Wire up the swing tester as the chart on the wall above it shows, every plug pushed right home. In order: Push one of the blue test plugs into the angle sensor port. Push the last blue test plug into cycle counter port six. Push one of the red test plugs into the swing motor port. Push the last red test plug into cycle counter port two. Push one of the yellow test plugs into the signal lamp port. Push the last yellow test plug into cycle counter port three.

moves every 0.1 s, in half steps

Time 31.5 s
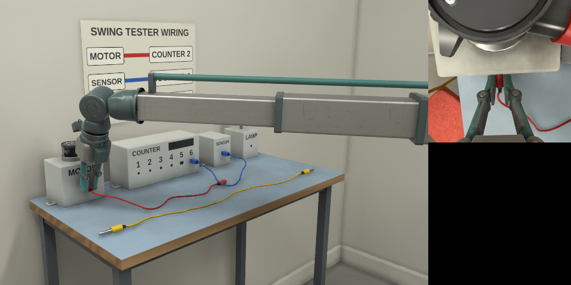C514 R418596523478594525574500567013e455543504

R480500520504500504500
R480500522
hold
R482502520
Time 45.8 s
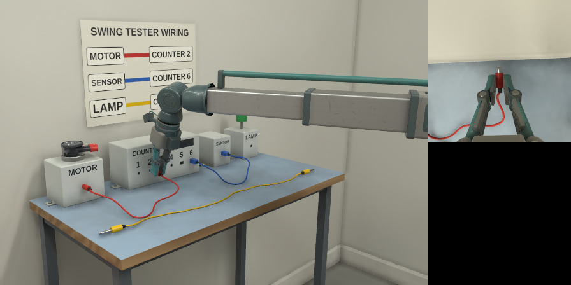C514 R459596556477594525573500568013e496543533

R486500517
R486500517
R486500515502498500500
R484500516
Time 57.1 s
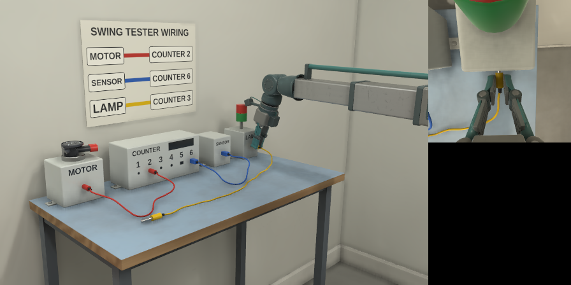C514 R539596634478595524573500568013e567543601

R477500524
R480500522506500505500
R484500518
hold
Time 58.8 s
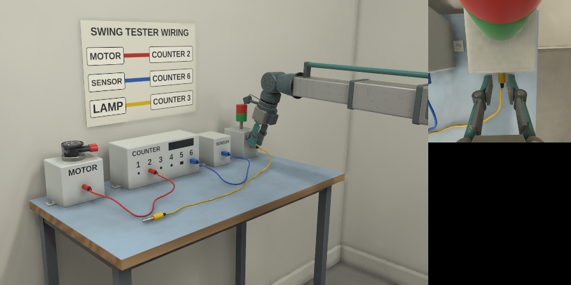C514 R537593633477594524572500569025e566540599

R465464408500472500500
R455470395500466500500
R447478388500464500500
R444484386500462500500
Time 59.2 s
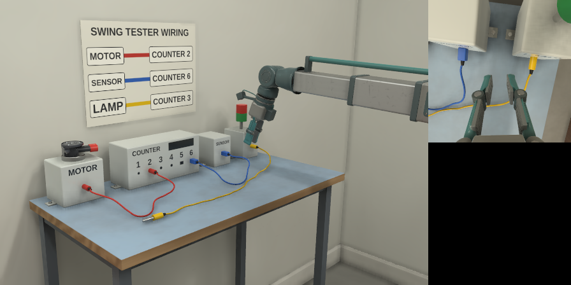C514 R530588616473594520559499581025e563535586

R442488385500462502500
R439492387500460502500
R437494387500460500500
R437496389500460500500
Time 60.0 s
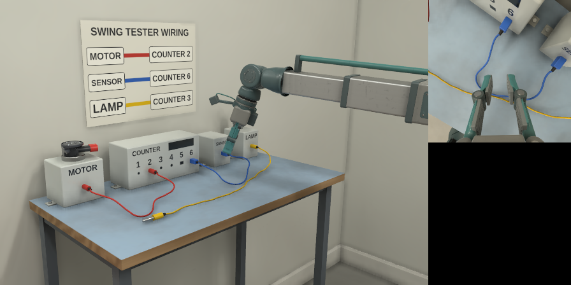C514 R509586576467594506516499599025e548534558

R435502389500460502500
R435502389500460502500
R435504389500460500500
R435506389498462500500
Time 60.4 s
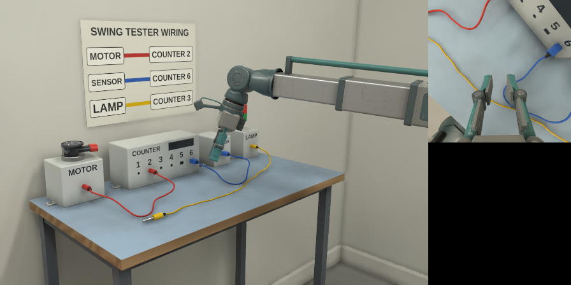C514 R498586557466594498492499600025e539534545

R435506391498462500500
R435506391498462500500
R435508391500462500500
R435508389500462502500
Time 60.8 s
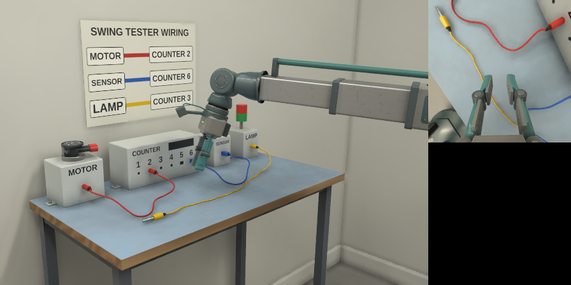C514 R487587538468594490470500595025e528535533

R435510389500460502500
R437512389498460500500
R437516391498462500500
R439520395500462500500
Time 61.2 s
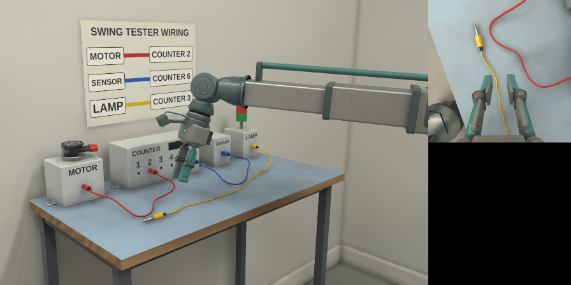C514 R476589518471594483449500586025e516537520

R446524406500466500500
R454526421500472500500
R469526447
R481524470
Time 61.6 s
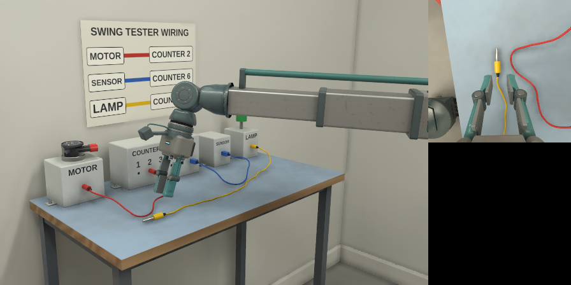C514 R468594504475594478434500576025e506541509

R491516487498498502500
hold
hold
R502500500500500500500
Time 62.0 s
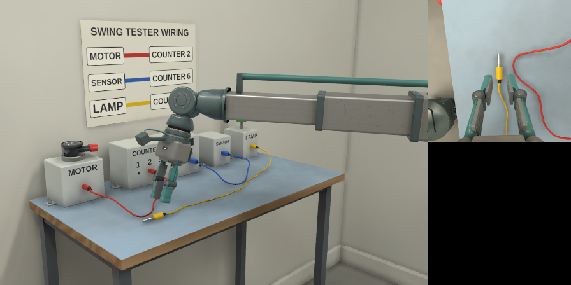C514 R467596502474594477434500575025e506543509

hold
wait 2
R498506500
R496514498
R492528495
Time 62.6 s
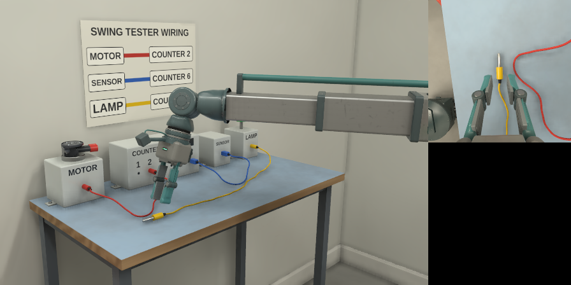C514 R467597502474594477434500575025e506543508

R493538493
R494542495
R496538498
R498526498
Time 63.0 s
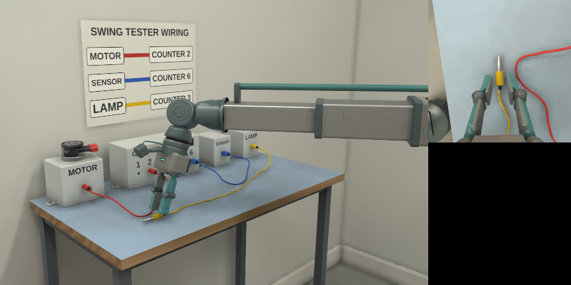C514 R466603501474594477434500575025e505549508

R498518500
R500510500
hold
hold
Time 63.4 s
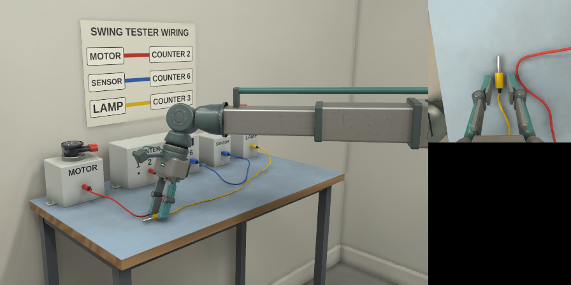C514 R466606501474594477434500575025e504551507

R500500500500500500475
hold
hold
hold
hold
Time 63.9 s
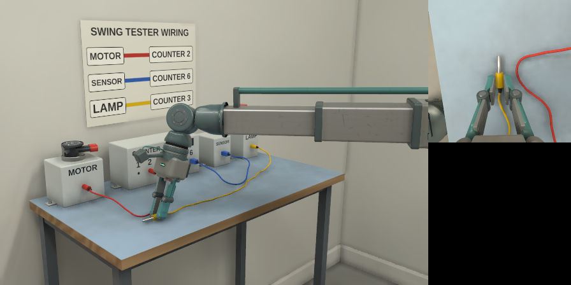C514 R466606501474594477434500575013e504551507

hold
hold
hold
R500494500
R500482500
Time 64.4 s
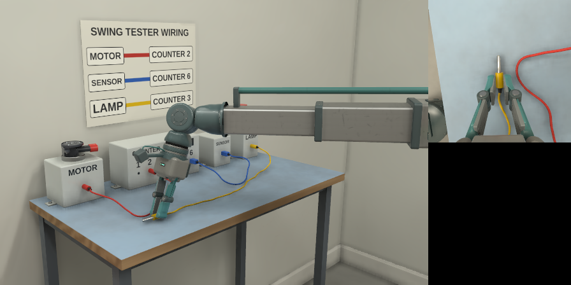C514 R466605501474594477434500575013e504551507

R502468504500510500500
R503456510500522500500
R504448519500534500500
R507444529500542500500
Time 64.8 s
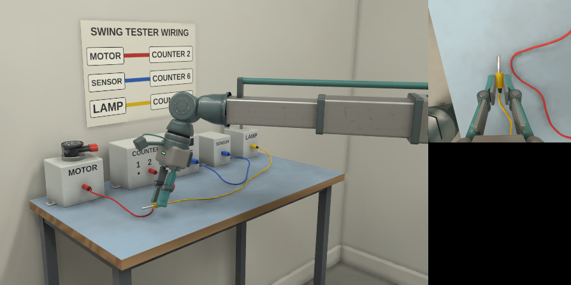C514 R466598503472594481444500583013e506545507

R510448541500546500500
R513454552500548500500
R516464560500550500500
R517474564500550500500
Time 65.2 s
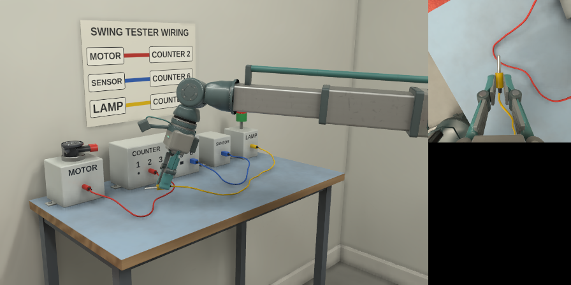C514 R468590512467594490471500596013e510538510

R517482568500548500500
R517488570502548500500
R517494570502548500500
R519500568500548500500
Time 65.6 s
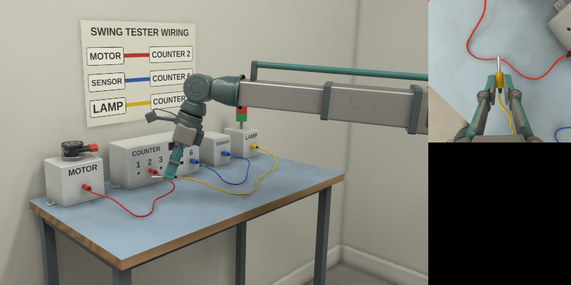C514 R471588524466594500499500600013e514536515

R519502570500548500500
R517504572500548500500
R513506570500548500500
R511508571500548500500
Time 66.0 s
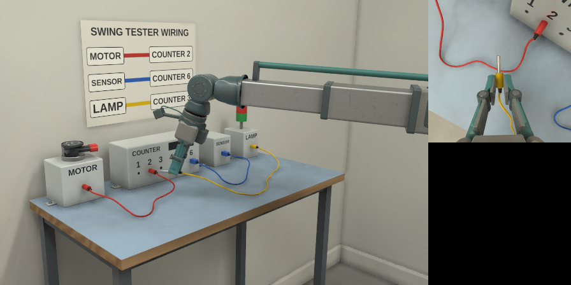C514 R474589536467594509528500596013e516536521

R507510571502548500500
R503512571502548500500
R497516570500548500500
R493518570500548500500
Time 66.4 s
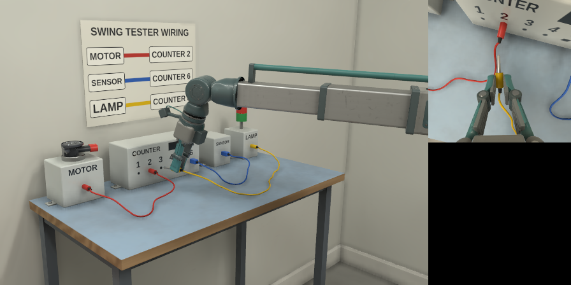C514 R474591549471594518554500584013e514538528

R487522563500546500500
R485522551500540500500
R482522538500530500500
R485518529500518500500
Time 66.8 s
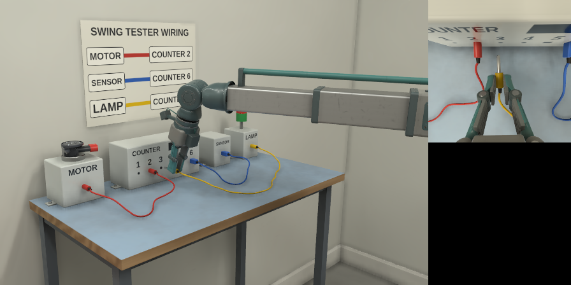C514 R471595557476594524572500570013e509541533

R488512519
R493506509
hold
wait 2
R496500504500502498500
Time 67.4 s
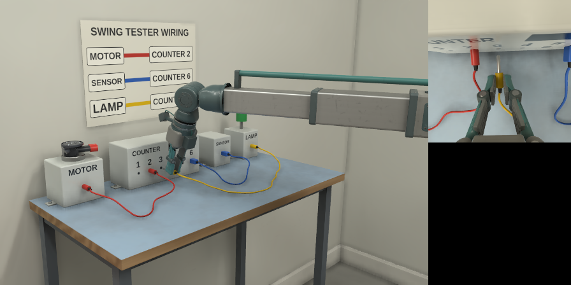C514 R470596559476594525573500568013e506543535

R493500507
R489500513
R488500515
R486500517
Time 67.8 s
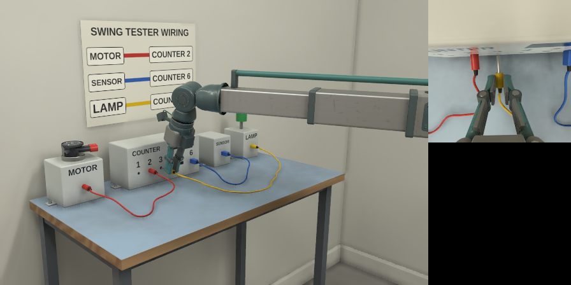C514 R468596561477594525574500568013e504543536

R484500516
R484500518
R484500518
R484500518
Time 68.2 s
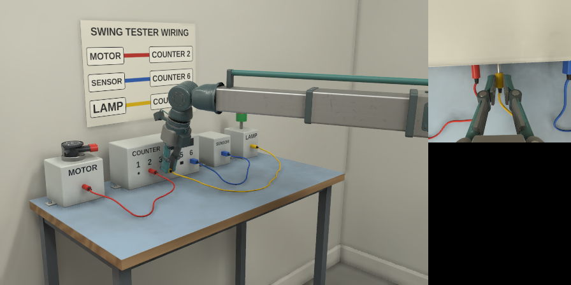C514 R466596563478594525574500568013e501543539

R480500520
R480500522502500502500
R477500524504500504500
R477500526506500505500
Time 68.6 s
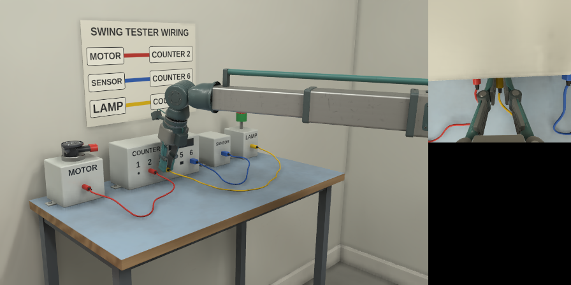C514 R464596566478594524574500568013e499543541

R480500522506500505500
R484500516
hold
hold
R493500507502500502500
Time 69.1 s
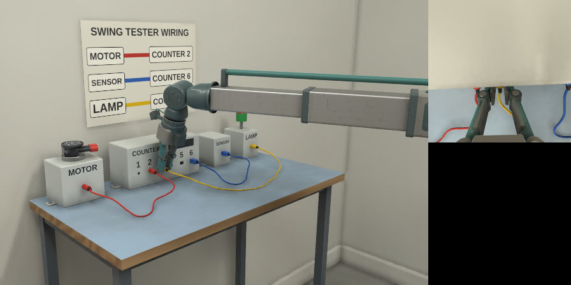C514 R463596566478594525574499567013e498543542

R500500500
hold
R500500500500500500512
R500500500500500500500
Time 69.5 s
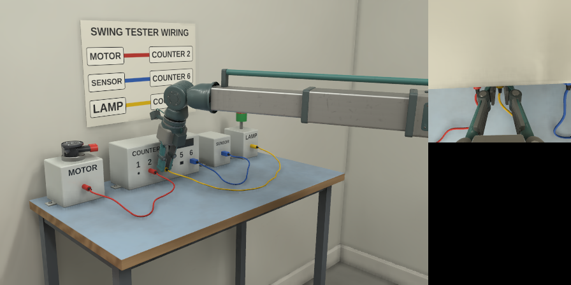C514 R463596567478594525574500568013e499543542

hold
hold
hold
hold
R502498500
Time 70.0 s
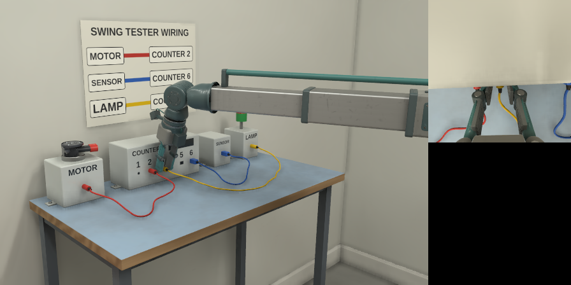C514 R463596566477594525574500568025e499543542

R504490496
R509478491
R518458478
R530440467
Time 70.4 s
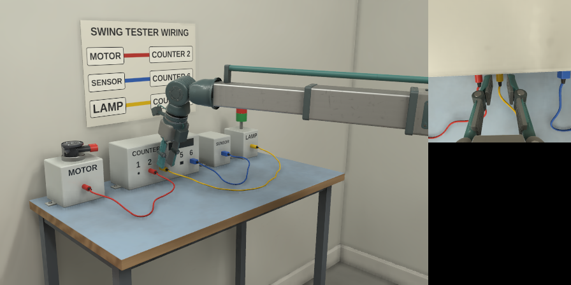C514 R465591564477594525574500568025e500540540

R541428456
R550422449500500500540
R554424441500500500540
R555428439500500500540
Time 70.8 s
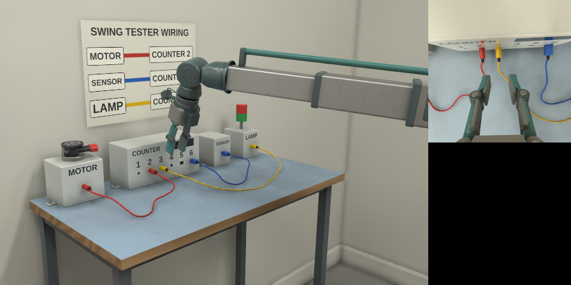C514 R474578555477594525574500568037e508529533

R550436443500500500540
R543448450500500500540
R534464463500500500540
R523476476
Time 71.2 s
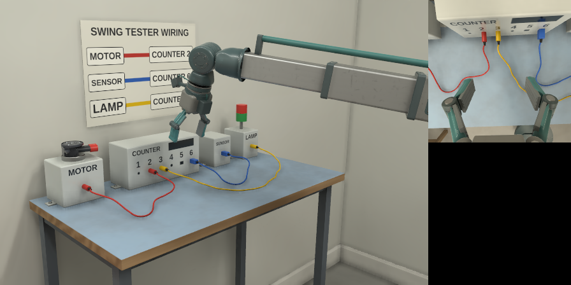C514 R481570547477594525574500568090e516520524

R511488487
hold
R500500498
hold
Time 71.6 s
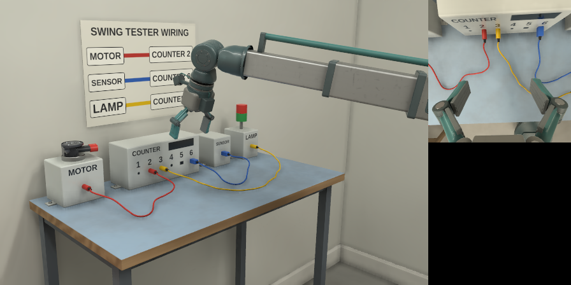C514 R482569546477594525574500568096e518519523

hold
hold
hold
hold
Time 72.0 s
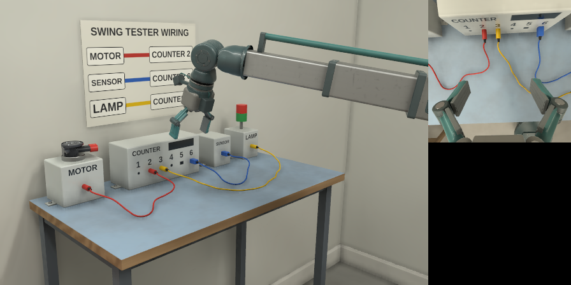C514 R482569546477594525574500568096e518519523

hold
hold
hold
hold
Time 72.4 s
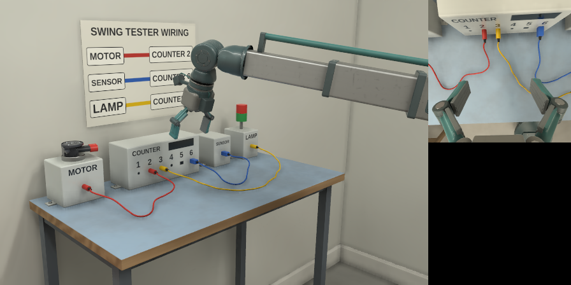C514 R482569546477594525574500568096e518519523

done
